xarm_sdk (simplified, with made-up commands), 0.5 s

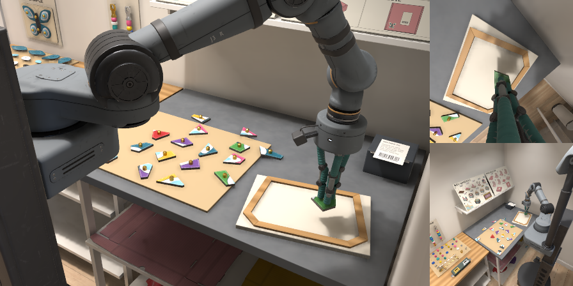R 434 -416 87, 0 1 -100, -10 -100 -1, 11. Base. Camera -350 -589 666, 74 45 -50, 52 -85 1
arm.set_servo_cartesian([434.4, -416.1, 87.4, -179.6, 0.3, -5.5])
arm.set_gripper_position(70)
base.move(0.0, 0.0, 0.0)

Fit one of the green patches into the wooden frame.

arm.set_servo_cartesian([428.4, -482.8, 55.4, -180.3, 0.2, -1.9])
arm.set_gripper_position(0)
base.move(0.0, 0.1, 0.0)
